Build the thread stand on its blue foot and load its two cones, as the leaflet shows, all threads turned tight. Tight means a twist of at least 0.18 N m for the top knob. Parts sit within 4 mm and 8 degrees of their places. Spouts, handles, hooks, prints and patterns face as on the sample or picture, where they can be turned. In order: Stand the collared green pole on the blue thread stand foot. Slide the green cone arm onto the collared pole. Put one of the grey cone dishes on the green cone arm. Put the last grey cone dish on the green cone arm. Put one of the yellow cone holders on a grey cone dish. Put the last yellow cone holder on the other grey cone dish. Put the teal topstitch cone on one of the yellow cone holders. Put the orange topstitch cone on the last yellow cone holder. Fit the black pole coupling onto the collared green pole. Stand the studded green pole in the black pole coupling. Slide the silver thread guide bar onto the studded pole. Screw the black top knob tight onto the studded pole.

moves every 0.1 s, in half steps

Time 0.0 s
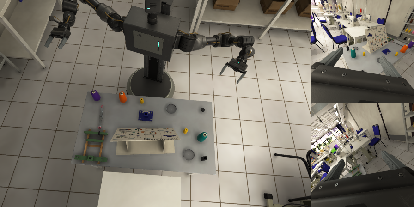C567 R358737441467513407413533536110e372733569 L635763408441524423425519564110e652784508

hold
E490510
E467533
E440560
E425576
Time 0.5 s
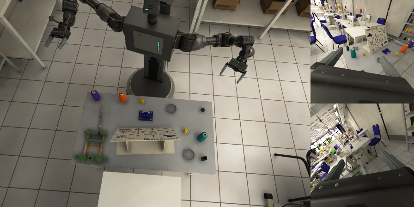C567 R358737441467513407413533536110e372733569 L635763408441524423425519564110e652784508

E431569
E455545
hold
hold
hold
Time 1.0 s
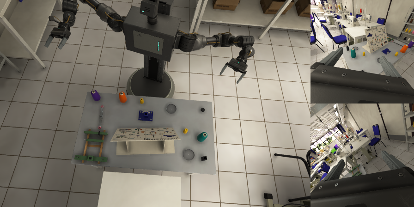C567 R358737441467513407412533536110e372733569 L635763408441524423425519564110e652784508

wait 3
R500498500 L500498500
R500494500e500494500 L500494500e500494500
R500484500e500484500 L500484500e500484500
R500472500e500472500 L500472500e500472500
R500462500e500462500 L500462500e500462500
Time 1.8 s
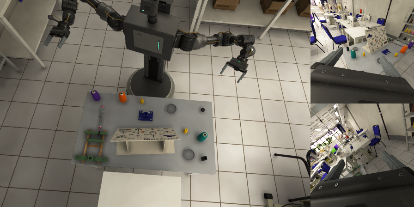C567 R358734441467513407412533536110e372730569 L635760408441524423425519564110e652781508

R500454500e500456500 L500454500e500456500
R500446500e500450500 L500446500e502450499
R500446500e500450500 L500446500e502450499
R500450500e500452500 L500450500e502452499
R500456500e500456500 L500456500e500456500
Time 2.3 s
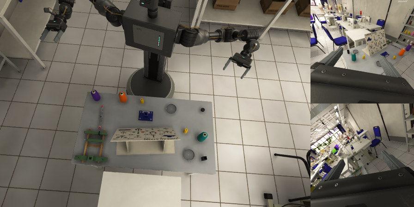C567 R358721441467513407413533536110e372718569 L635747408441524423425519564110e653769508

R500458500e500456500 L500458500e500458500
R500456500e500456500 L500456500e500456500
R500452500e500454500 L500452500e500454500
R500454500e500456500 L500454500e500454500
R500458500e500458500 L500458500e498458501
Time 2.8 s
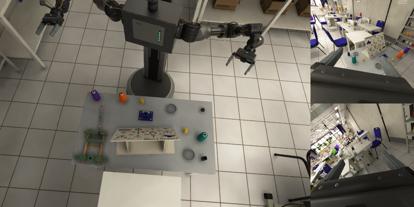C567 R358710442467513407413533536110e372707569 L635735408441524423425519564110e653758508

R500456500e500456500 L500458500e500456500
R500454500e500454500 L500454500e500456500
R500456500e500456500 L500456500e500456500
R500456500e500456500 L500456500e500456500
R500456500e500456500 L500456500e500456500
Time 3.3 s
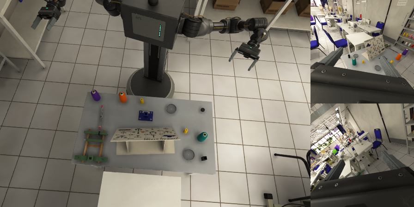C567 R358700442467513407413533536110e372696569 L635726408441524423425519564110e653747508

R500456500e500456500 L500456500e500456500
R500458500e500458500 L500458500e500458500
R500458500e500458500 L500458500e500458500
R500458500e500458500 L500458500e500458500
R500458500e500458500 L500458500e500458500
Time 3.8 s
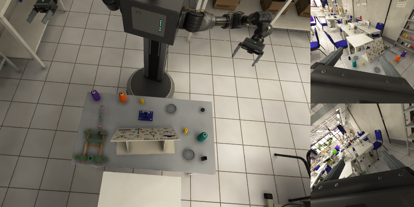C567 R358688442467513407412533536110e372685569 L635714408441524423425519564110e653736508

R500460500e500460500 L500460500e500460500
R500462500e500460500 L500462500e498460501
R500468500e498462501 L500468500e497464503
R500478500e498472501 L500478500e497474503
hold
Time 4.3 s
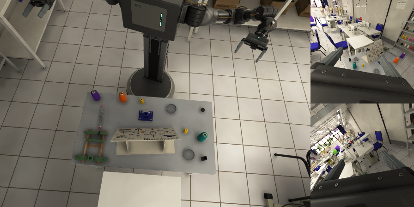C567 R358679442467513407413533536110e372675569 L635705408441524423425519563110e652727508

R500498500
hold
hold
hold
B503500503
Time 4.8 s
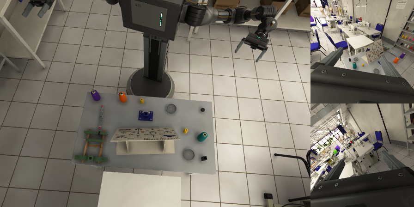C567 R358679441467513407412533536110e372675569 L635705408441524423425519564110e652727508

B513500513
B527501527
R499504485 L499502492 B542502542
B552502551
B557503555
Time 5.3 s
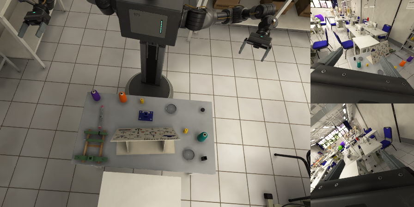C567 R363680402480513403409533524110e362675537 L642705407451524416417519553110e647727508

L501500496 B558503556
B554503553
B544502542
B532501531
L501498506 B517500515
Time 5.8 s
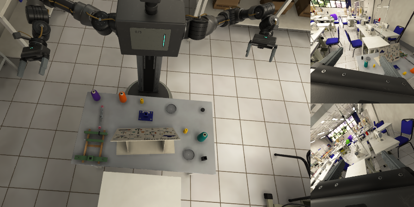C567 R378680355495513401406533509110e353675484 L652705405466524409410518539110e640726507

R497496512 L498498506
hold
hold
L500500500
hold
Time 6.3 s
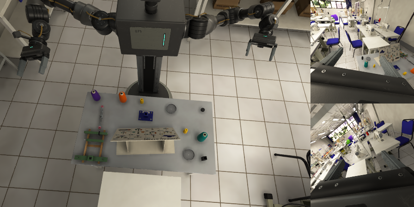C567 R377679357495513401406533508110e353675483 L652705406466524409410519539110e639726506

hold
hold
hold
hold
hold
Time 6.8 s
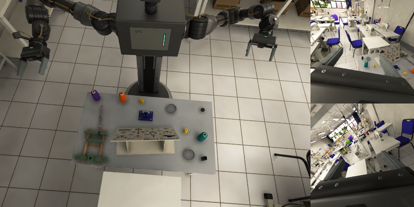C567 R377679357496513401406533508110e353675482 L652705406466524409410519539110e639727506

R502504496502500500460
R503524490506502496460
R505548486509506491460
R508578477517510485460
R512602471522512478460
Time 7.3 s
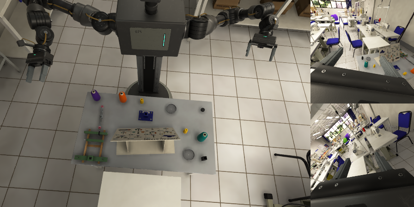C567 R379691353492522403409539516064e352675477 L652705406466524409410519539110e639727506

R516622467528514474463
R518632467532516470500
R518636469536518467500
R516636473536518467500
R514636477538520467500e492656364
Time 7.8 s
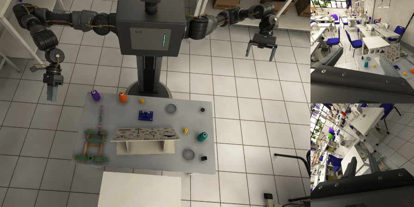C567 R383724345489551414426554541035e346688450 L652705406466524409410519539110e639726506

R514638479538520465500e511638383
R520636476539520465500e519588400
R523638480541520465500e518546424
R527634484541520465500e517536437
R525634486539520465500e522544444
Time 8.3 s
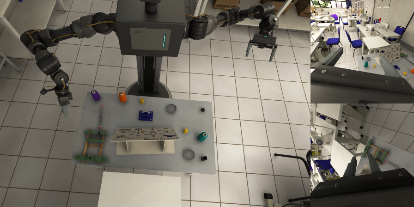C567 R389758340497579438453553570035e349710428 L652705406466524409410519539110e639727506

R523634488539522463500
R523634490539522463500
R525632490539520465500
R527630492537518465500
R530630494537518465500
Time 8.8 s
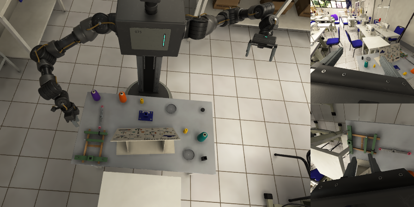C567 R395792337516593468482535592035e357724415 L652705406466524409410519539110e639726506

R528632496536520467500
R528628496534518469500
R526628498532518470500
R524616498530516472500
R522604500526514478500
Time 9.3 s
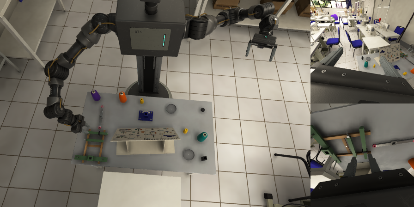C567 R402823337539592491502509600035e371740402 L652705406466524409410519539110e639726506

R518582501519510485500
R512562501513508489500
R504536500508506493500
R502518502
R498506500
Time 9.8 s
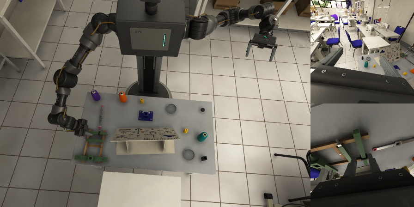C567 R405835337545589497507500600035e383745392 L652705406466524409410519539110e639726506

hold
hold
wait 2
R504514500
R508528499
R510540501
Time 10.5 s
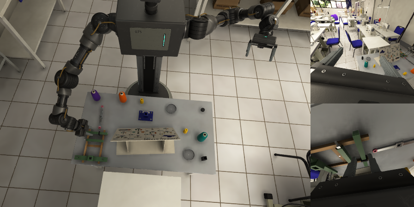C567 R405837337545589497508500600035e385746391 L652705406466524409410519539110e639726506

R510542499500500500500
R508536499
R506526500
R502516500
R502508500
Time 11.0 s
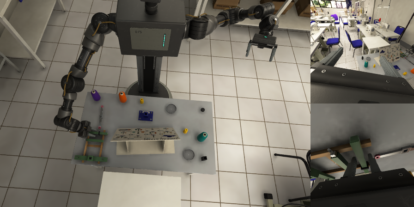C567 R407846337545589497507500600035e394748386 L652705406466524409410519539110e639726506

hold
hold
hold
R500500500500500500466
hold
hold
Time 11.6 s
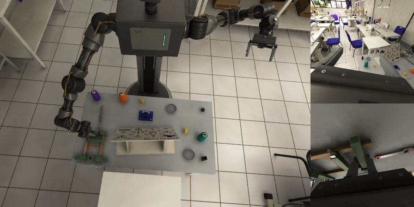C567 R407846337545589497507500600016e394748385 L652705406466524409410519539110e639726506

hold
hold
hold
R504492502496496500500
R506476502488488501500
R514456505478478500500
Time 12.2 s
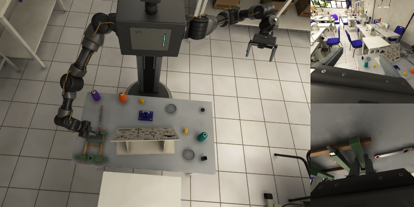C567 R408844337545589496504503600015e389749390 L652705406466524409410519539110e639726506

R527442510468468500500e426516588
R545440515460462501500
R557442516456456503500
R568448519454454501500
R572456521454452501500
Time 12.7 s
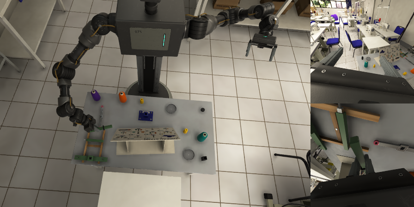C567 R419831340546587481471535589015e374751410 L652705406466524409410519539110e639726506

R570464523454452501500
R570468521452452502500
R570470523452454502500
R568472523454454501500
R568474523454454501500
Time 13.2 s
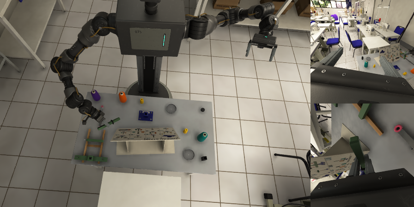C567 R436823346555577468440563550015e370753420 L652705406466524409410519539110e639726506

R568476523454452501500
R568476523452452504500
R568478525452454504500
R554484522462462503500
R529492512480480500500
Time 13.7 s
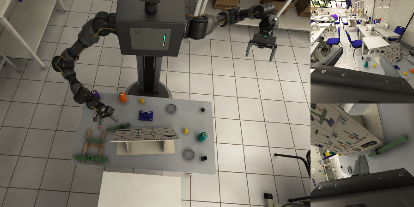C567 R453817352566566464429570497000e370755425 L652705406466524409410519539110e639726506

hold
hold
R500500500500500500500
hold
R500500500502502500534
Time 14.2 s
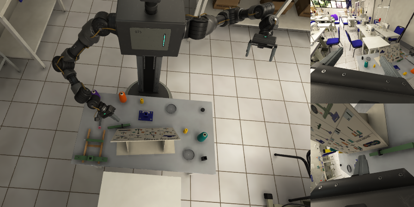C567 R454817352568564464429570492000e370755425 L652705406466524409410519539110e639726506

R492504497510508499500
R483508493518516501500
R473514490530526502500
R469518490538534501500
R467520490546540501500
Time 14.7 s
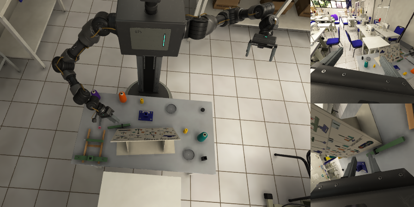C567 R449819351562571466430569518034e370755423 L652705406466524409410519539110e639726506

R467522490550544502500
R469522490550544502500
R471526492550544502500
R473528494552544500500
R475528494552546502500
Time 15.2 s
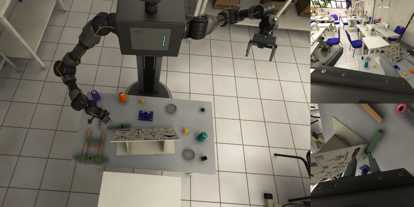C567 R442825349550584479446549569034e375755414 L652705406466524409410519539110e639726506

R480530496552546502500
R482532497550544502500
R486532501548540500500
R492532503542536501500
R498528502534528501500
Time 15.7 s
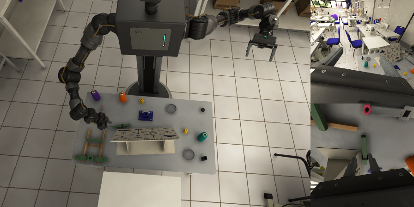C567 R438832348546589497475516595034e384756403 L652705406466524409410519539110e639726506

R500522502524522502500
R500512502514514501500
R500506502508506501500
R500502500
hold
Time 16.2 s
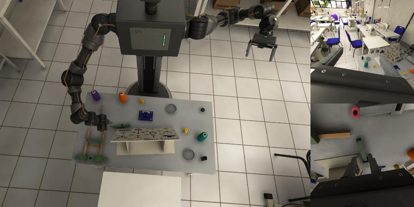C567 R438836348545589505488500599034e388756399 L652705406466524409410519539110e639726506

hold
hold
hold
R502514502
R506530502500498500500
R510542503
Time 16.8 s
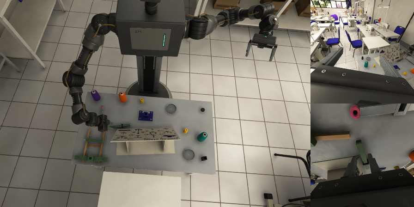C567 R439840349545589506487500599034e389757398 L652705406466524409410519539110e639726506

R510542503500496500500
R508536503
R506526502
R502516500
R502510500
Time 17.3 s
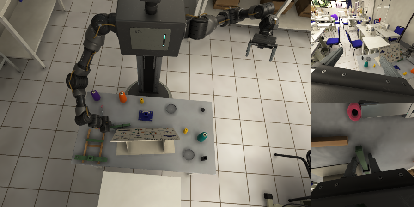C567 R440847349545589507486500599034e394760397 L652705406466524409410519539110e639726506

hold
hold
R500500500500500500466
hold
hold
hold
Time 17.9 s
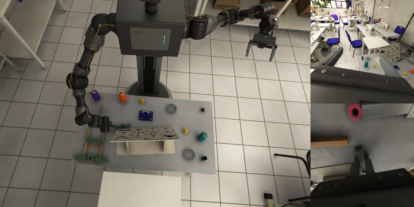C567 R441848349545589506486500599016e394760397 L652705406466524409410519539110e639726506

R500500502
hold
R500498500498498498500
R500486500492490499500
R502470500482482499500
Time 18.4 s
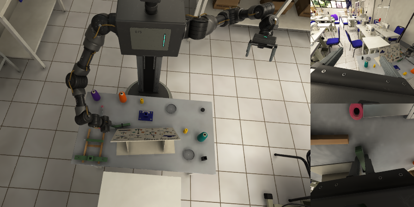C567 R441846349545589505482504598015e393760398 L652705406466524409410519539110e639726506

R508454499470472498500
R514444503462466497500
R523440506458460497500
R531440506454456497500
R537446509452452498500
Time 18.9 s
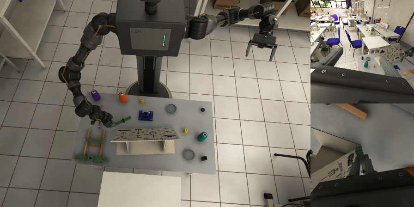C567 R446832350547588489452536580015e382758407 L652705406466524409410519539110e639726506

R539450511450452498500
R541454513452454498500
R543456515452454496500
R545460515452454496500
R547462517452454496500
